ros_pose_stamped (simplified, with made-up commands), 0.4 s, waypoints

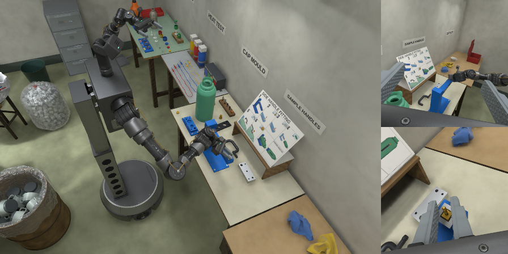R 580 -522 237, 52 -64 -57, -77 -64 0, 18. L 407 224 710, 37 -92 -8, -93 -37 -9, 110. Base. Camera -52 -1175 1505, 31 58 -76, 90 -44 3
right_pose: {position: {x: 0.5799, y: -0.5223, z: 0.2374}, orientation: {x: 0.802, y: -0.377, z: 0.418, w: 0.200}}
right_gripper: {position: 0.0183}
left_pose: {position: {x: 0.4069, y: 0.2245, z: 0.7103}, orientation: {x: 0.590, y: -0.435, z: 0.580, w: 0.356}}
left_gripper: {position: 0.1100}
base: {forward: 0.0000, left: 0.0000, turn_left: 0.000}

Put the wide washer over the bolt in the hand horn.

right_pose: {position: {x: 0.5731, y: -0.5134, z: 0.2524}, orientation: {x: 0.804, y: -0.377, z: 0.416, w: 0.197}}
right_gripper: {position: 0.0343}
left_pose: {position: {x: 0.4074, y: 0.2239, z: 0.7094}, orientation: {x: 0.592, y: -0.429, z: 0.580, w: 0.359}}
